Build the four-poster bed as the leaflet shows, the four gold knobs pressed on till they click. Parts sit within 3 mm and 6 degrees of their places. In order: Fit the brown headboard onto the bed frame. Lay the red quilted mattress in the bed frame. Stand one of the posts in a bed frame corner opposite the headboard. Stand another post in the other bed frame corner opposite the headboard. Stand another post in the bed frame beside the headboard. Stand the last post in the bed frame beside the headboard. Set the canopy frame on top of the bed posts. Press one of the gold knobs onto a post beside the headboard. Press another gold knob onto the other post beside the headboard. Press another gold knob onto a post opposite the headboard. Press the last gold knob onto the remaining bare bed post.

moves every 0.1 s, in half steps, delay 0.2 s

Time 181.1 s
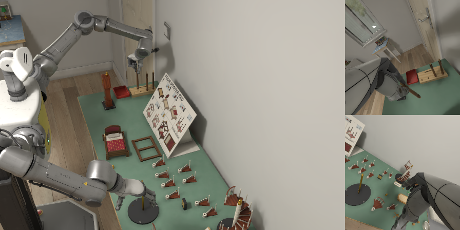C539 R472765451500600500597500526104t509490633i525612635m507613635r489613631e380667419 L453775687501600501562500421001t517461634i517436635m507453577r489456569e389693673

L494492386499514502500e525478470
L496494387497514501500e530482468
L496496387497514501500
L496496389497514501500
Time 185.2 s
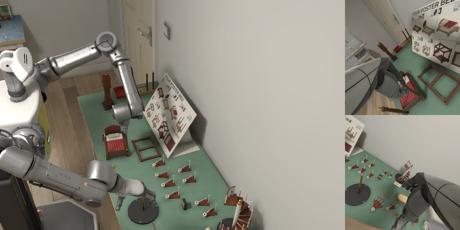C539 R472765450500600500597500526104t509490633i525612635m507613635r489613631e380667419 L447795584500600500518500402001t517461634i517436635m507453577r489456569e429696622

L497504501
L497504501
L497506501
L497506501
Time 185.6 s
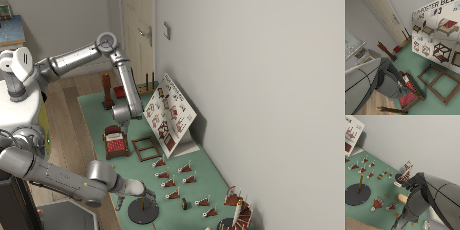C539 R472765450500600500597500526104t509490633i525612635m507613635r489613631e380667419 L447796584500600500518500402001t517461634i517436635m507453577r489456569e429697622

L497508501
hold
L497502501
L497500501
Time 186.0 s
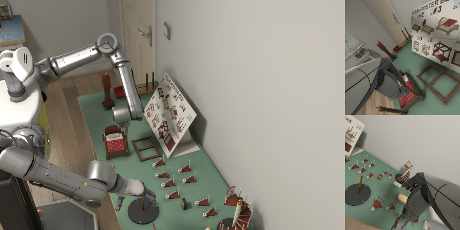C539 R472765450500600500597500526104t509490633i525612635m507613635r489613631e380667419 L447798584500600500518500402001t517461634i517436635m507453577r489456569e430698621

hold
hold
L497504501
L497510501
L497512501
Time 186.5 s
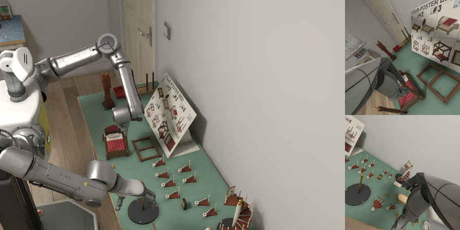C539 R472765450500600500597500526104t509490633i525612635m507613635r489613631e380667419 L447798584500600500518500402001t517461634i517436635m507453577r489456569e430698621

L497510501t499498500i500501500
Lt500499500
Lt500501500i500499500
hold
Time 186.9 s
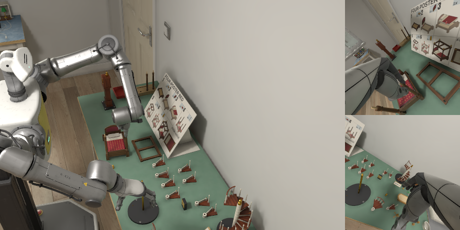C539 R472765450500600500597500526104t509490633i525612635m507613635r489613631e380667419 L447801584500600500518500402001t517461634i517436635m507453577r489456569e431700621

Lt500501500i500499500
Lt500501500i500498500
Lt499503500i499496500
Lt499507500i499494500m500500501r500500501
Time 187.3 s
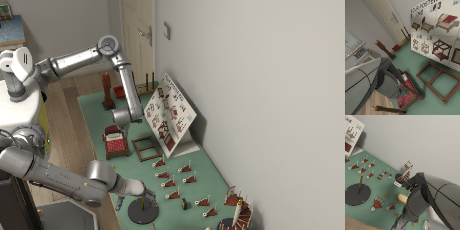C539 R472765450500600500597500526104t509490633i525612635m507613635r489613631e380667419 L447801584500600500518500402002t516463634i517435635m507453577r489456569e431700621

Lm500500502r500501502
hold
hold
Lm500500501r500500501
